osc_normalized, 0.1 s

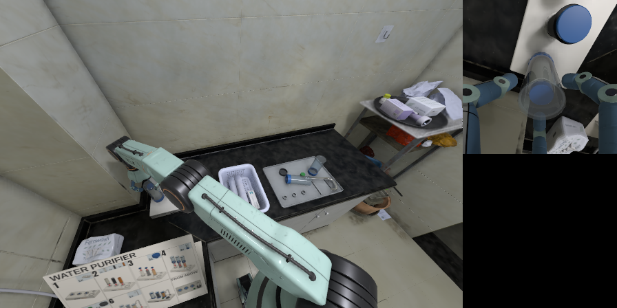R 531 463 174, 1 0 -100, -99 16 -1, 63, tips 0 -40 147, 34 19 146, -34 19 146. Base. Head -16 48. Camera 46 189 827, 65 -18 -74, -27 -96 0

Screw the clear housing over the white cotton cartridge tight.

[0.000, 0.000, 0.000, -0.004, -0.004, 0.324, 0.14, 0.000, 0.019, 0.000, -0.016, -0.007, 0.003, 0.016, -0.007, 0.003, 0.000, 0.000, 0.000, 0.000, 0.000]
